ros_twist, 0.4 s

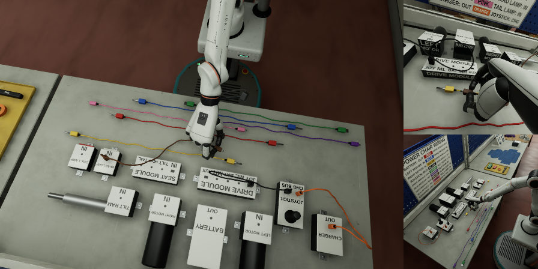R 656 55 896, 14 32 -94, 94 -35 2, 0, tips 25 51 154, 27 82 156, 9 64 89, -14 61 79, -31 59 72. Base. Camera 968 47 1790, -37 -6 -93, -18 98 1

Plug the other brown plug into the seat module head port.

twist: {linear: {x: 0.040, y: -0.105, z: 0.051}, angular: {x: -0.62, y: 0.18, z: 0.06}}
gripper: {position: 0.000}
thumb: {thumb_x: 0.000, thumb_y: 0.000, thumb_z: 0.000}
index: {index_x: 0.000, index_y: 0.000, index_z: 0.000}
middle: {middle_x: 0.000, middle_y: 0.000, middle_z: 0.000}
ring: {ring_x: 0.000, ring_y: 0.000, ring_z: 0.000}
little: {little_x: 0.000, little_y: 0.000, little_z: 0.000}
cmd_vel: {linear: {x: 0.000, y: 0.000}, angular: {z: 0.000}}
